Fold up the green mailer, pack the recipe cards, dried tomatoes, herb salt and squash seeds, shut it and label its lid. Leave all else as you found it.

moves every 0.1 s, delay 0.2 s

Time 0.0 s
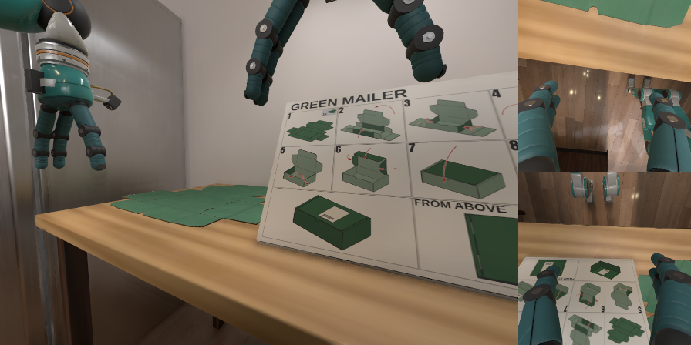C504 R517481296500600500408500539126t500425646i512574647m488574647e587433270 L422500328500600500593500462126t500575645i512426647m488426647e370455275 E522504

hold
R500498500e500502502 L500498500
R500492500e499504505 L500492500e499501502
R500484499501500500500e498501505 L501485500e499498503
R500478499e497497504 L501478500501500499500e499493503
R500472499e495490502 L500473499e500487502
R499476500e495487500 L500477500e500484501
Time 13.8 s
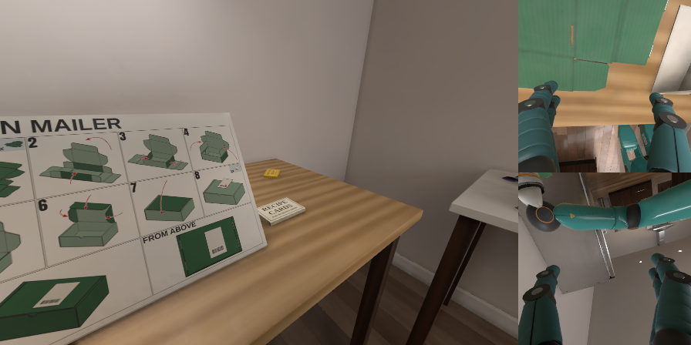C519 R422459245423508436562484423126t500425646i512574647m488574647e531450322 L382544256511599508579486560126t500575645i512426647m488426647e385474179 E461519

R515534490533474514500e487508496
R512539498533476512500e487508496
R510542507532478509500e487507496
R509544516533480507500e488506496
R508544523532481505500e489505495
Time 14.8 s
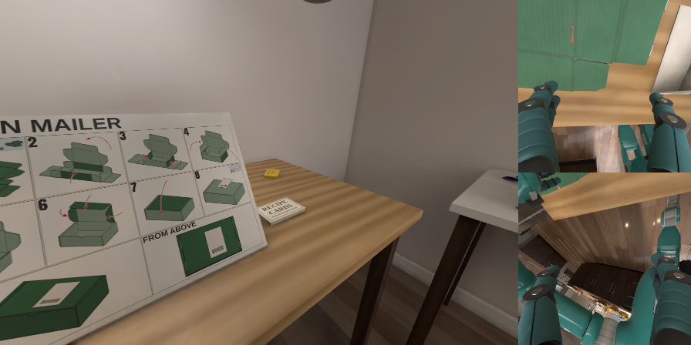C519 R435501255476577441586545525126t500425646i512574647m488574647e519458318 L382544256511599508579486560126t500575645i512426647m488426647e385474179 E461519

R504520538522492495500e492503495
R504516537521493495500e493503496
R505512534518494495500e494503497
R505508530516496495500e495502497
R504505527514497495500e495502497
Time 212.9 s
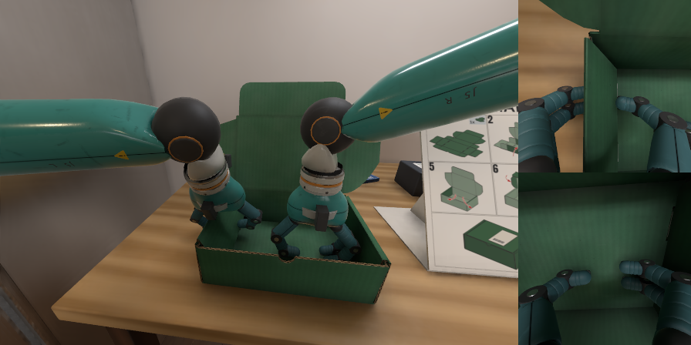C522 R524569311500600500599500486034t500475626i512525627m488528627e582480276 L485561328510590543599497484030t500523630i512475634m488476634e409507282 E508523

Rt500497503i500502503m500501503 L497498501501499501500i500513495m500511496
Rt500496504i500503504 L498498500500499502500t500488494i500511495m500510496
Rt500495504i500504504m500502504 L499498501500499503500t500487493i500512494m500510496
L499498501t500486492i500513494m500511495
Rt500494504i500505504 Lt500485492i500514494m500512495
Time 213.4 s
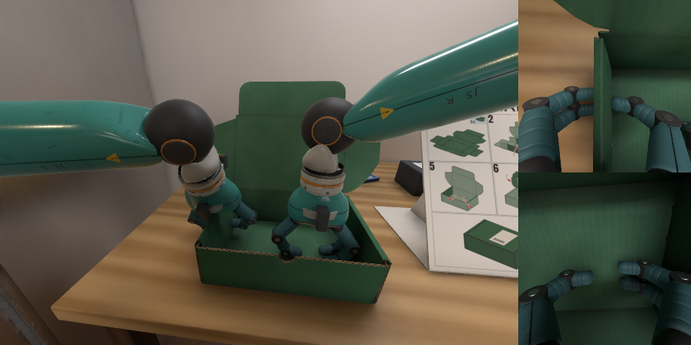C522 R524569311500600500599500486030t500477625i512523626m488525626e582480276 L483561328508589544599498485015t500516628i512484630m488484630e407507281 E508523

Rm500503504 Lt500485490i500514493m500513494
Lt500484490i500515493m500513494
Lt500483489i500516492m500514494
Lm500514493
Lt500483488i500517491m500515493
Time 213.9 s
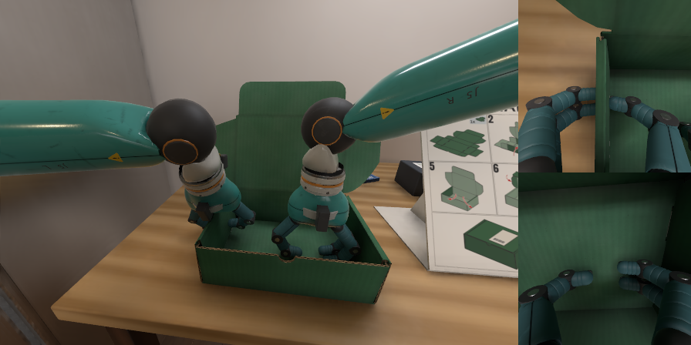C522 R524569311500600500599500486030t500477625i512523626m488525626e582479276 L483561328507589544599499485010t500513629i512486630m488486630e408507282 E508523

hold
hold
Rt500493504
L501499500501500500500t500484488i500515492m500513494
L501498501504498501500t500487491i500512494m500510496
Rt500494504 L500498501507495501500t500491493i500509495m500507497
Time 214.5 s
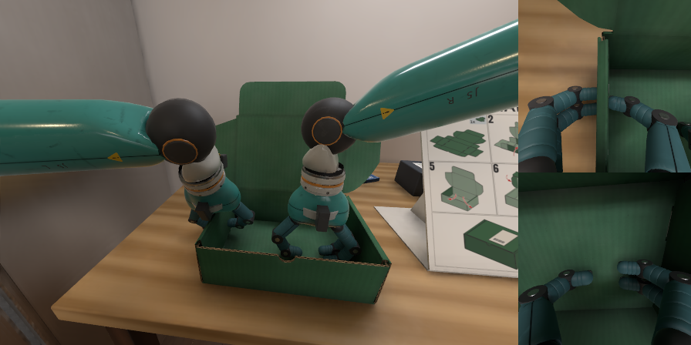C522 R524569311500600500599500486030t500477625i512523626m488525626e582480276 L483561328507589544599499486008t500512630i512487631m488487631e408507282 E508523

L499499501511496500500t500493495i500507496m500505498
L499500500512498499500t500494496i500506496m500504498
L499503500508499500500t500495496
L500506501503500500500i500505496m500503498
Lt500495497i500505497m500503499
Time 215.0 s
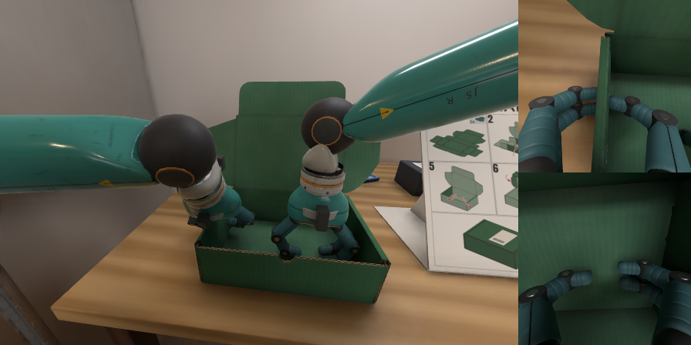C522 R524569311500600500599500486031t500476626i512523627m488525626e582480276 L483561329505582558600501491009t500512630i512487632m488487632e407509280 E508523

L499505500
Lt500496498i500504498m500502500
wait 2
L499507500
L499510500
L499513500
L499515499
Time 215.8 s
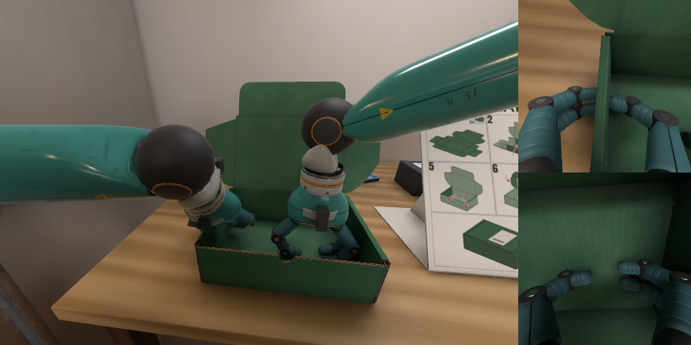C522 R524569311500600500599500486031t500476626i512523627m488525626e582480276 L483561329505580560600501491009t500513629i512487631m488486631e407510279 E508523

L499517499501500500500t500497499m500504498
L499519499502500500500
L498519499504501500500
L499519499506501499500
L499519499506501499500
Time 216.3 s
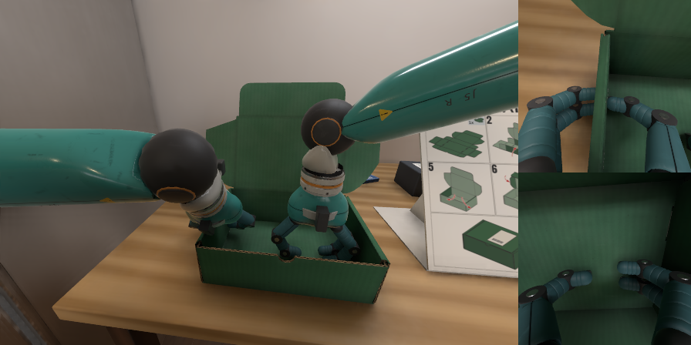C522 R524569312500600500599500486031t500476626i512523627m488525626e582480276 L483562329504580560600501492008t500511628i512486631m488486631e408511280 E508523

L498519499506501499500
hold
hold
L498516499i500504499m500504499e493501496
L498511499504502498500i500502500m500502500
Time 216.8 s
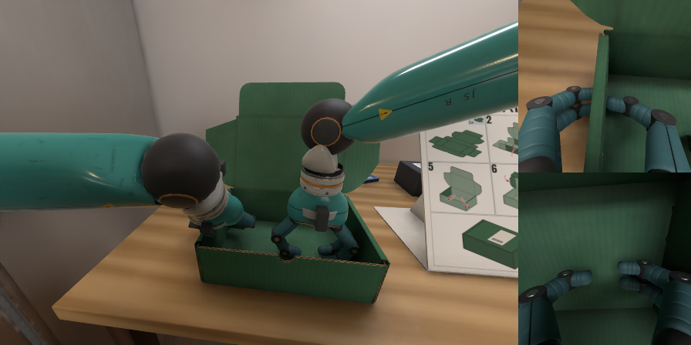C522 R524569312500600500599500486031t500476626i512523627m488525626e582480276 L483562329503578562600503493008t500510628i512486631m488485631e409512280 E508523

L497504499494503498500t500501500i500499500m500499500
L496497499485504498500t500502501i500501499m500501499
L497494501490503497500t500499500i500503498m500503498
L499496501497502498500t500497499i500504498m500504498
L499501500
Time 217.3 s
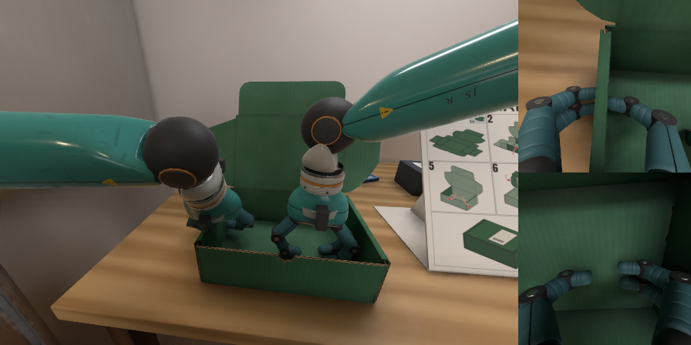C522 R524568311500600500599500486031t500476626i512523627m488525626e582479276 L482561328504586551600501490009t500511628i512485631m488485631e408506282 E508523

hold
hold
L500502501501500500500
L501502502503500500500
L501503501507500500500
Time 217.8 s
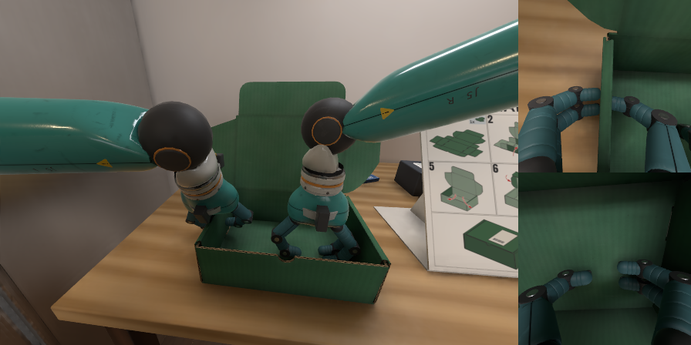C522 R524569311500600500599500486031t500476626i512523627m488525627e582480276 L482560328506587549599499489007t500511629i512488630m488488630e406505282 E508523

L500504501510500499500
L500506501507500499500
L500508500
L500507500500500500500
L500506500
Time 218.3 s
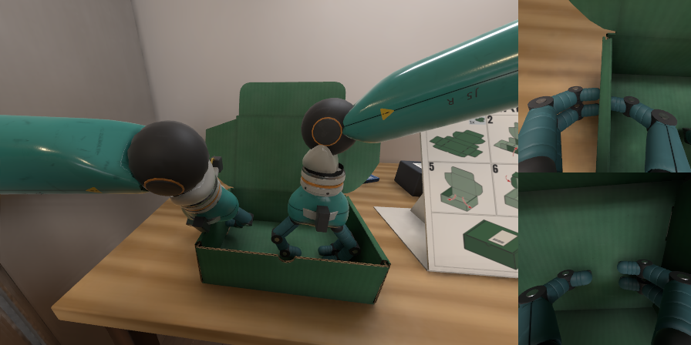C522 R524569311500600501599500486031t500476626i512523627m488525627e582480276 L482561329507580560599500489006t500511628i512488630m488488629e406507280 E508523

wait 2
L500507500
L500509500
L500512500
L500514500
L500516500501500500500
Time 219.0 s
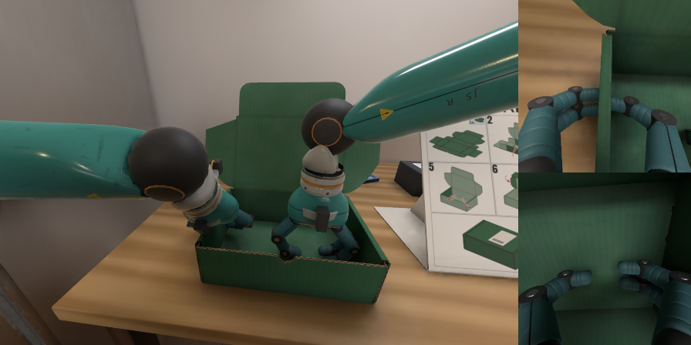C522 R524569311500600501599500486031t500476626i512523627m488525627e582480276 L482562329507580560599500489006t500510628i512488629m488488629e406508280 E508523

L499518500503500500500
L499518500504500500500
L499519500506500500500
L499519500507500500500
L499519500507500500500
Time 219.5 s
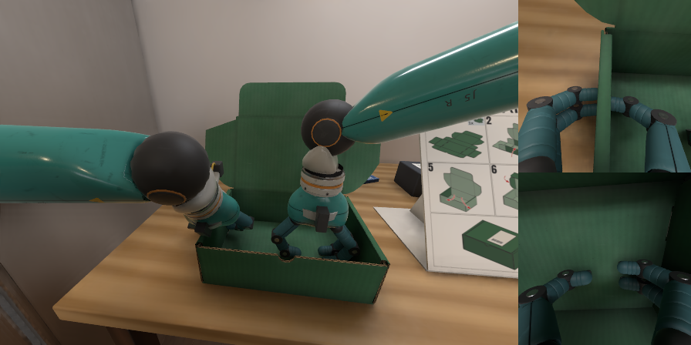C522 R524569312500600501599500486031t500476626i512523627m488525627e582480276 L483563329507579560599500489006t500510628i512487630m488487629e406509280 E508523

hold
L498519500508500499500
L498518500
hold
hold
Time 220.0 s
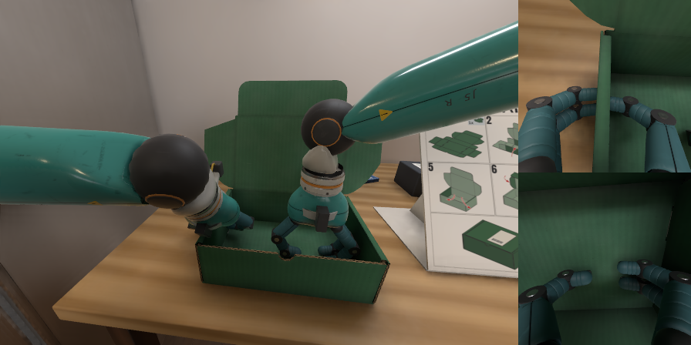C522 R524569312500600500599500486031t500476626i512523627m488525627e582480276 L483562329507578562599499489006t500510628i512486630m488486629e406508280 E508523

hold
R501499497 L498510499t500496498i500505499m500505499e498503498
R501486497 L498504499t500492496i500508497m500508497
R499484499 L497502499t500492495i500509497
R496490499i500502501m500502501 L494503498i500508496m500508496
R492499497t500499500 L490505497t500491494
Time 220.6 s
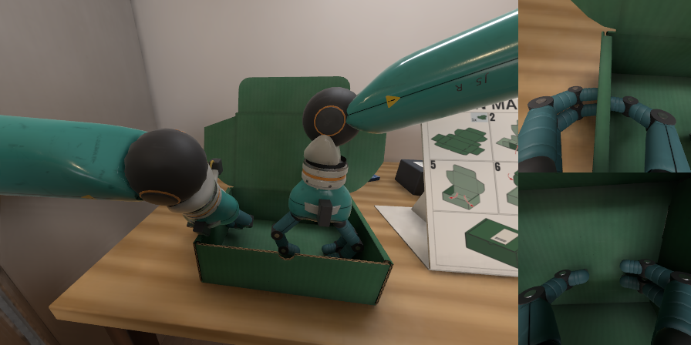C523 R524564310500600499599500486039t500471629i512527630m488527630e583478276 L482561328507578562599500489005t500509628i512488630m488488630e406505281 E508523

R489502497 L486507497i500508496
R487503497i500501500 L485508497m500507497
R488503497i500501500 L485508497
R490503497 L488508497
R493504498 L491508497
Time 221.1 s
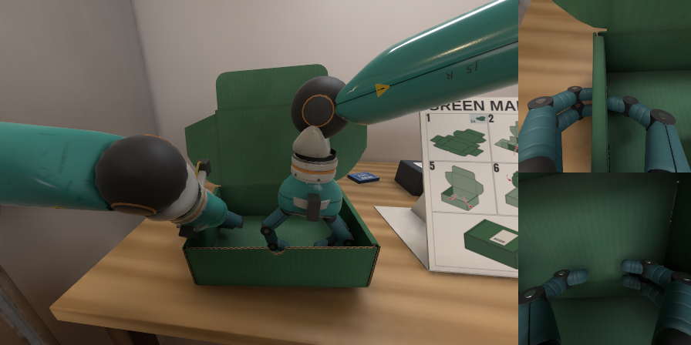C523 R519563309500600500599500486042t500470629i512529631m488529631e580476276 L478560327507576565599500489005t500510629i512487631m488489630e401505279 E508523

L494508498
R499503499 L496508499
hold
hold
hold
hold
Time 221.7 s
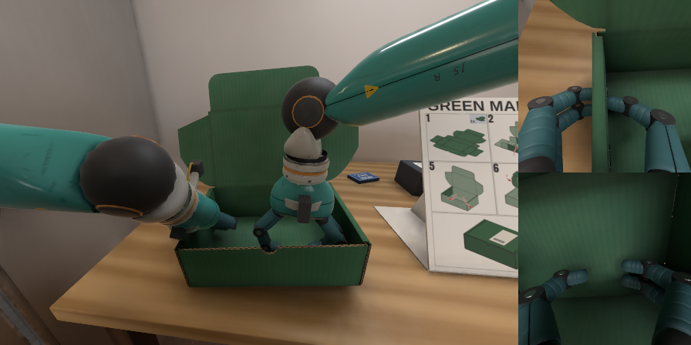C522 R517563309500600500599500486042t500470629i512529630m488529631e578477277 L475561327507576565599500490005t500510629i512486631m488489630e399504278 E508523

R499504499
R499505499
hold
Ri500501501
hold
Li500510494m500506497
R499498499 Lt500488491i500513493m500509496
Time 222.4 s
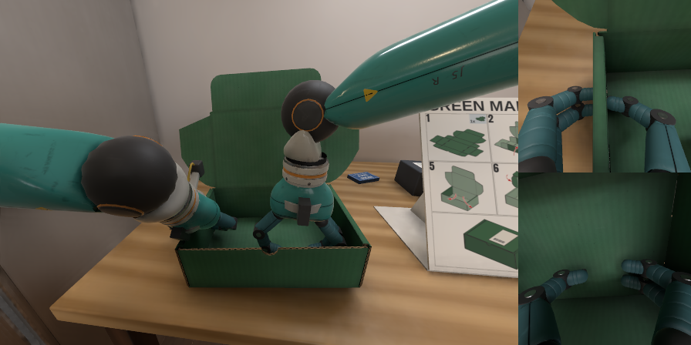C522 R517564309500600500599500486042t500470629i512529630m488529631e578477277 L475561327506576564600500490005t500510629i512487631m488489630e399504278 E508523

R499484499 L498505499501502500500t500484487i500516490m500512493
R498470499 L499504499500502500500t500483487i500517490m500513493
R499459499 L500502500500501499500i500517490
R503454497500500500500i500499499 L500501500500501499500
R512456495501500500500 Lm500514492
R522462492503499500500 L500500499t500488492i500510495m500509496
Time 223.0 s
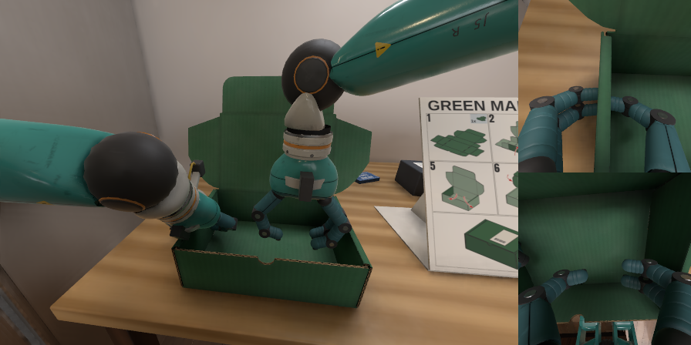C523 R516552308500600500599500486042t500470629i512530631m488529631e580470277 L475561327507578562599500489004t500509629i512488630m488489630e399504278 E508523

R535475489504499499500 L500499499500500500500t500497498i500503499m500503499
R543487488504500499500e539483478 L500498499t500501500i500499500m500499500
R548494488505500499500 Lt500503500i500498500m500498500
R547496488505499499500 Lt500503500i500496500m500497500
R544498488504499499500 Lt500506499i500495499m500495499
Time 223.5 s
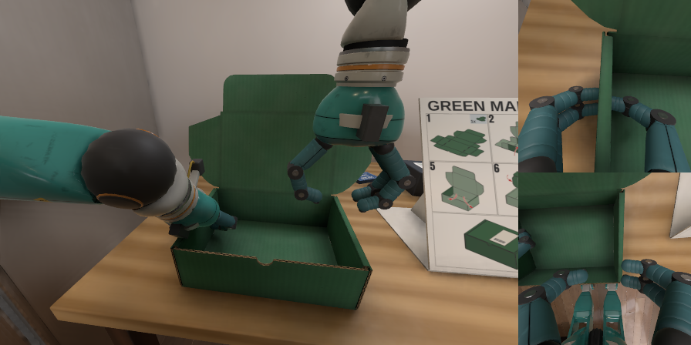C523 R531535303500600507599501487042t500470629i512529630m488529631e596458269 L475560326507578562599500489006t500510629i512488631m488488631e399503278 E508523

R540498490504500499500 L500497497t500516501i500486500m500486500
R531498493504500499500 L499486489t500517501i500486500m500486500
R522499494 L496474480
R511500497501500500500 L492466474498500501500i500495500
R503501499 L486462474494500501500
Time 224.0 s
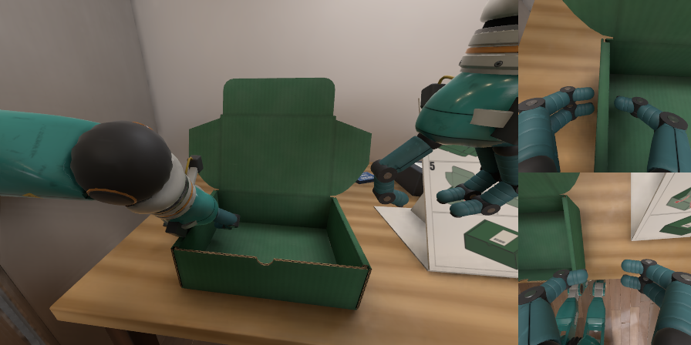C523 R553532298501599516599501488042t500470629i512529630m488529631e615454253 L475557324507578562599500489031t500524630i512476630m488476631e398502278 E508523

L475465480487500502500
L465469486482500503500t500500499
L461474491479500503500
L462477494479500502500
L469482496482500502500
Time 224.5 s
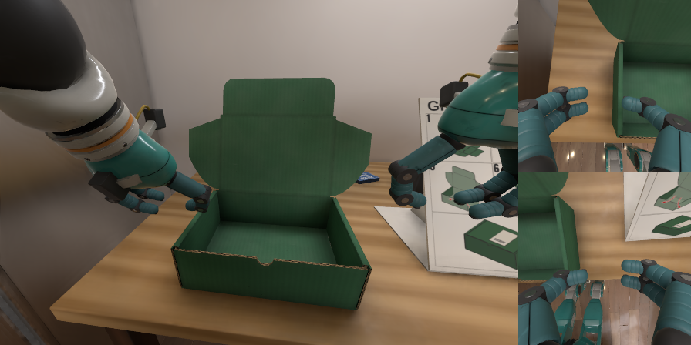C523 R556532297501598517599501488042t500470629i512529630m488529631e617454251 L464539312505587549599501488042t500531630i512471631m488471631e387487276 E508523

L479488498488500501500
L489494499494499501500
hold
L500501500499500500500
hold
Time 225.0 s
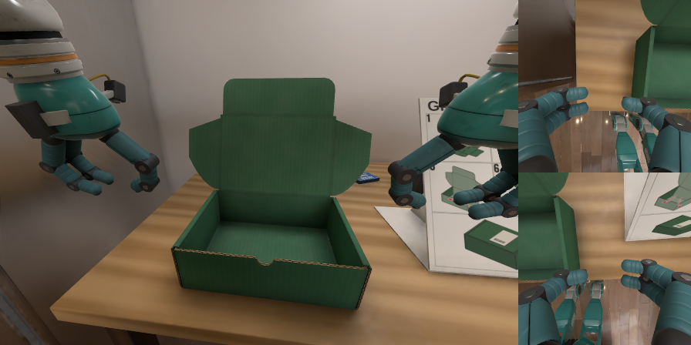C523 R556532297501599517599501488042t500470629i512529630m488529631e617454251 L450530309503597524599500489042t500530629i512471631m488471631e379474269 E508523

hold
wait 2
R500499501 L500500499
R500498501
hold
L499500500
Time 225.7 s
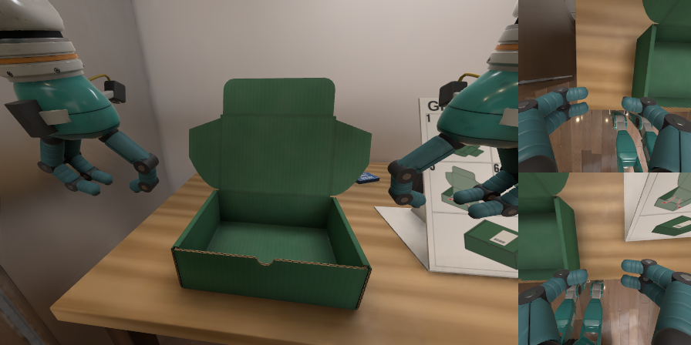C523 R556532297501599517599501488042t500470629i512529630m488529631e617454251 L450531308503597523599500489042t500530629i512471631m488471631e379474269 E508523

hold
hold
Lt500501502i500498502m500498502
Lt500509509i500488510m500489510
Lt500527517i500472516m500472516
Lt500535515i500466514m500466514
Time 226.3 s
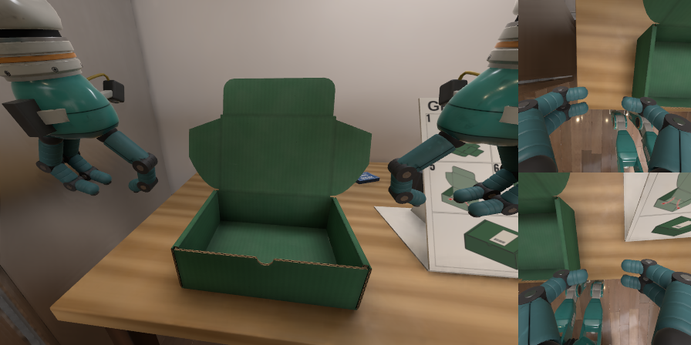C523 R556532297501599517599501488042t500470629i512529630m488529631e617454251 L450530308503597523599500489044t500531630i512470632m488470632e379474269 E508523

Lt500531508i500471507m500470507
Lt500520501
Lt500511498i500489499m500489499
hold
Lt500503499
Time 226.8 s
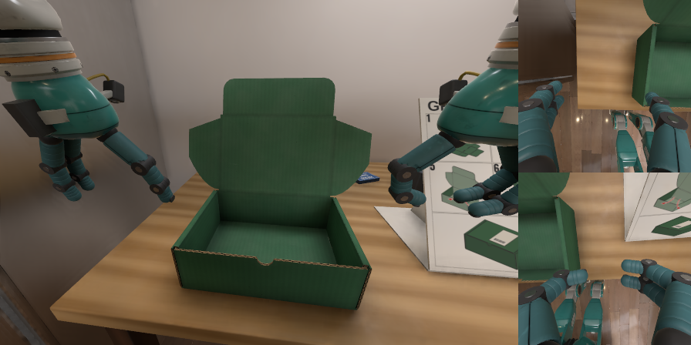C523 R556532297501599517599501488042t500470629i512529630m488529631e617454251 L450530308503597523599500489124t500571647i512431647m488431647e379474269 E508523

Rt500499502i500502502m500502502 Lt500501500i500499500
Rt500492509i500511510m500511510
Rt500473517i500528517m500528516
Rt500465515i500534515m500534514
Rt500467508i500530507m500530507
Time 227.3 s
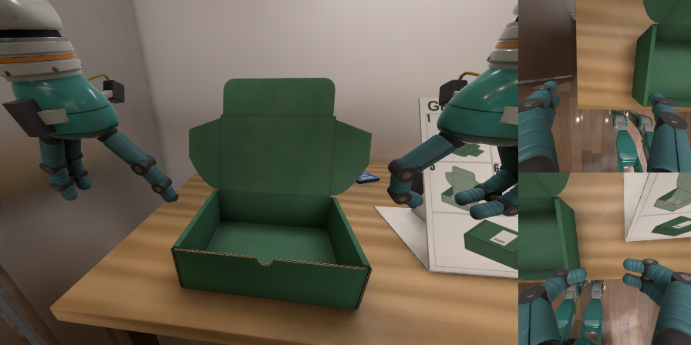C523 R556532297501599517599501488052t500465635i512535636m488535637e617454251 L450530308503597523599500489126t500575645i512426646m488426646e379474269 E508523

Ri500516501
Rt500489498i500510499m500509499
Ri500506499m500505499
Rt500497499
R510501497500501500500t500510500i500491500m500492500
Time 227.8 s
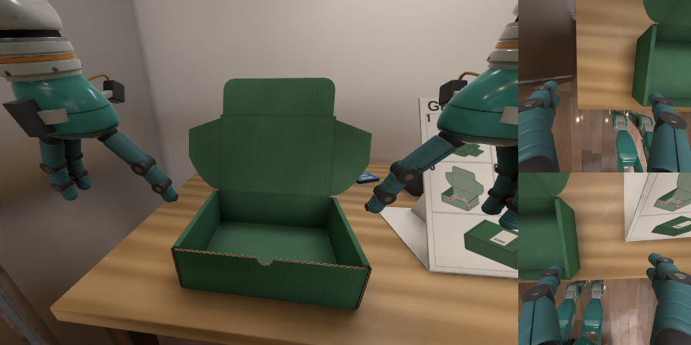C523 R556532297501599517599501488126t500427646i512571647m488571647e617454251 L450530308503597523599500489126t500575645i512426646m488426646e379474269 E508523

R526503491500503500500t500513500i500488500m500488500
R541505486499509501500t500512500i500488500m500488500e523496467
R553506482499519501500t500502500i500499500m500499500e525495459
R558506480499525502500t500512502i500491502m500491502e524495453
R560507480498527502500t500499500i500498500m500498500
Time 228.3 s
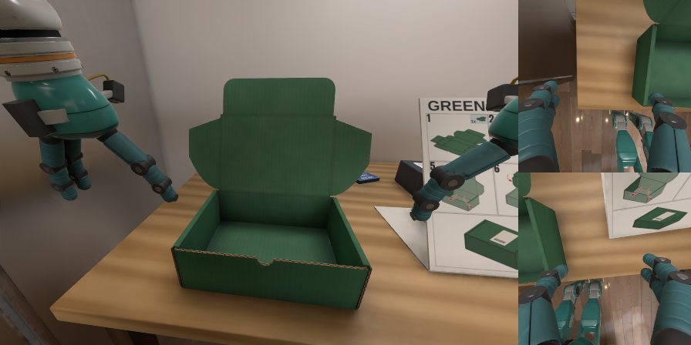C523 R569533293502599516597501477106t500438646i512561647m488561647e623453243 L450530308503597523599500489126t500575645i512426646m488426646e378474269 E508523

R560506480498527502500t500500499
R560507480498527502500t500500499i500499500m500499500
R560507481499527501500t500518501i500487501m500487501
R560507480498528501500t500504500i500497500m500497500
R560506480498527502500t500496499i500503499m500503499
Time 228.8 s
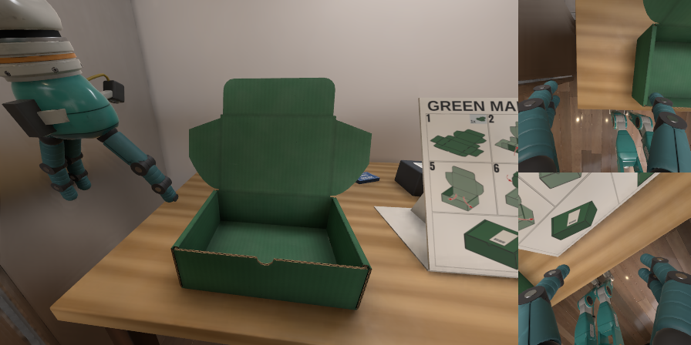C523 R602537282506599511573504432100t500441646i512558647m488557647e633451217 L450530308503597523599500489126t500575645i512426646m488426646e378474269 E508523

R560506480499527502500
R560507480499527502500m500506499
R560507480498527502500
R560507480498527501500
R561507480498527501500
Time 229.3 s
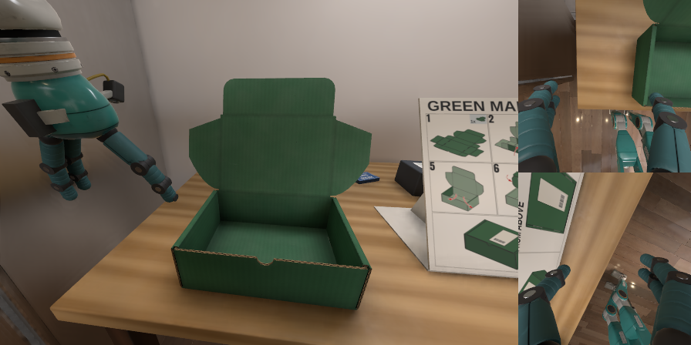C522 R635540270506600505530503405101t500440646i512558647m488558647e635450201 L450530308503597523599500489126t500575645i512426646m488426646e378474269 E508523

R561507480499527502500
R560507480499527502500
R558506481499524501500
R554506483499519501500e501509516
R546505485499512500500
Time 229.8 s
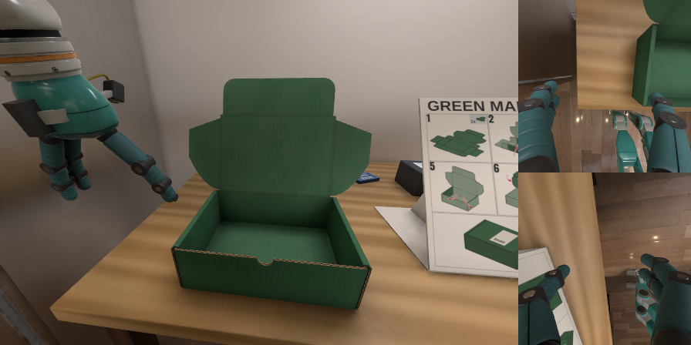C522 R669544259503600500478501402102t500440646i512559647m488559647e636452199 L450530308503597523599500489126t500575645i512426646m488426646e378474269 E508523

R537503489
R524504491
R510501497
hold
hold
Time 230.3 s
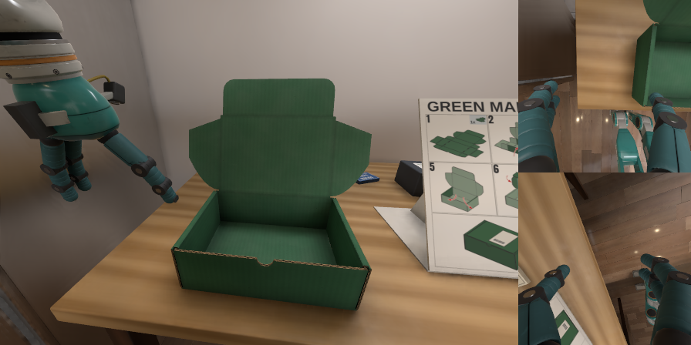C523 R688547252502600498464499407102t500440646i512559647m488559647e636458207 L450531308503597523599500489126t500575645i512426646m488426646e379475269 E508523

R500500500
B500498502
B502494507
B504488513
B507481520
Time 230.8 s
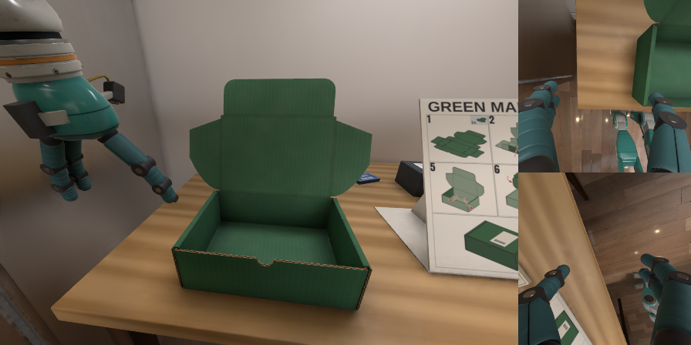C522 R688546252503600498465500406102t500440646i512559647m488559647e636458206 L450531308503597523599500489126t500575645i512426646m488426646e379475269 E508523

B508476527
B510471532
B511468535
B512467537
B512467537
